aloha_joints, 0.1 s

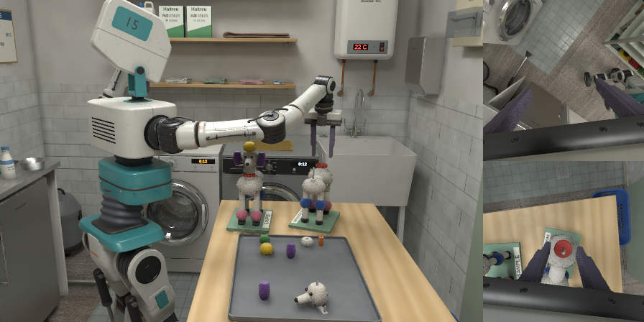R joints 96 49 -70 57 -97 104 -20, 583 -429 247, 15 8 -99, 46 -89 0, 51. L joints 153 -6 112 74 27 99 120, 350 477 437, 0 0 -100, 0 -100 0, 128. Torso joints 391. Base. Camera -689 -1346 621, 66 71 -25, 73 -68 1
[2.675, -0.107, 1.959, 1.293, 0.476, 1.735, 2.091, 1.00, 1.683, 0.851, -1.217, 0.994, -1.694, 1.816, -0.345, 0.40, 0.391, 0.000, 0.000, 0.000]

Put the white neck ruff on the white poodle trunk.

[2.677, -0.109, 1.959, 1.295, 0.476, 1.735, 2.090, 1.00, 1.725, 0.886, -1.201, 1.052, -1.692, 1.864, -0.234, 0.38, 0.391, 0.000, 0.000, 0.000]
